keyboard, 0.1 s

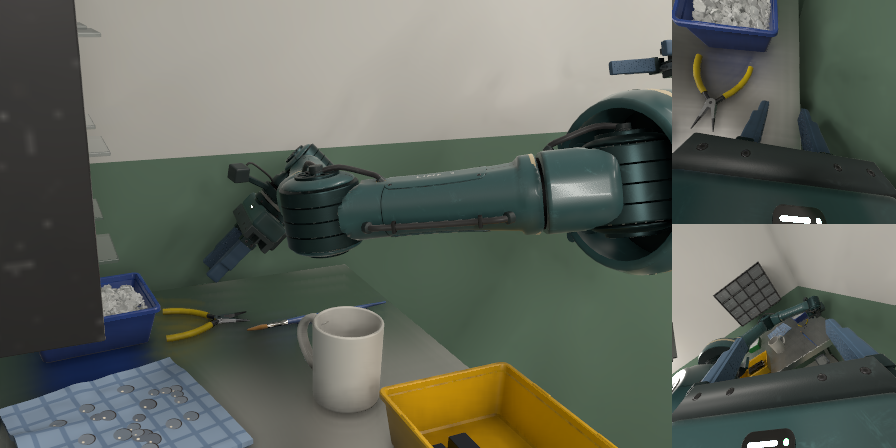R 450 69 1013, -97 7 -23, -20 31 93, 110. L -176 392 962, -68 70 -19, -27 -1 96, 42. Camera 1334, 1 31 95, 100 -3 0

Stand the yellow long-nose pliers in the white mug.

L> d3 s10
